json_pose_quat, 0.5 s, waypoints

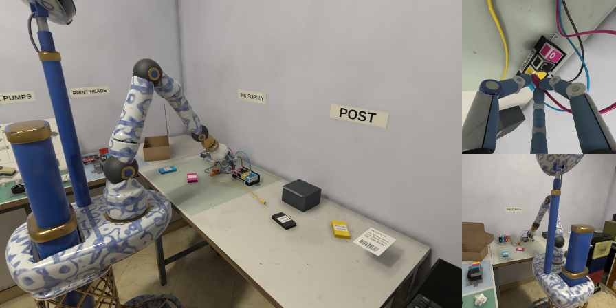R 569 36 100, 66 -1 -75, 75 10 66, 11, tips 0 -21 146, 8 5 144, -9 5 144. Base. Camera -145 -893 602, 57 74 -36, 79 -61 0
{"arm": {"position": [0.569, 0.036, 0.100], "rotation": [0.267, 0.630, 0.691, 0.234], "gripper": 0.011, "thumb": [0.000, -0.021, 0.146], "index": [0.008, 0.005, 0.144], "middle": [-0.009, 0.005, 0.144]}, "base": [0.000, 0.000, 0.000]}

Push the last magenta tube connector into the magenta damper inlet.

{"arm": {"position": [0.626, 0.072, 0.096], "rotation": [0.286, 0.650, 0.641, 0.291], "gripper": 0.000, "index": [-0.004, 0.005, 0.138], "middle": [0.003, 0.005, 0.138]}}
